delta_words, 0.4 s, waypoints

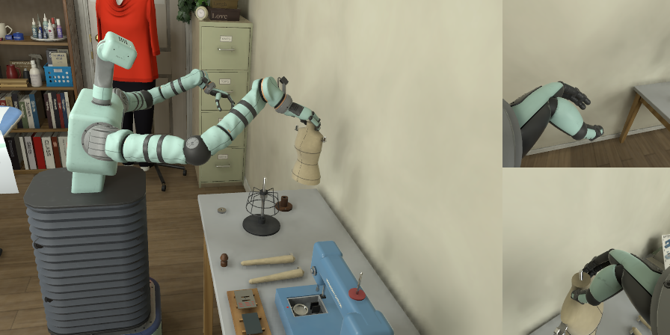R 226 461 1319, 49 71 52, 74 -1 -68, 31, tips 12 17 104, 17 59 105, 3 62 106. L -86 619 1928, 26 74 -61, -92 0 -39, 44, tips 13 -11 104, 18 -67 106, 3 -68 106. Base. Camera 860, 2 43 90, 100 -6 0

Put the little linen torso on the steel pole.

R left 145 up 19 near 13 ccw 25 close 15t502524493i500487497m501489497 L right 0 tipaway 0 open 1t500500501m500500500 B500500500
